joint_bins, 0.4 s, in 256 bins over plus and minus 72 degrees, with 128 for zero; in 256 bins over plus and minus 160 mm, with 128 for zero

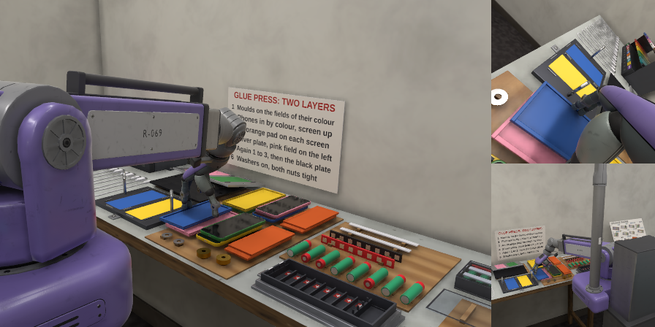R joints -17 82 42 31 -69 -83, 551 243 846, 10 -9 -99, 1 100 -9, 87, tips 15 -4 122, 24 99 121, 6 99 123, -9 31 78, -18 32 70. Torso joints 633. Base. Camera -128 -519 1237, 71 65 -27, 68 -73 2

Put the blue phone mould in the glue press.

129 128 132 134 133 122 239 128 128 128 128 128 128 128 128 128 128 128 128 128 128 128 128 128 128 128
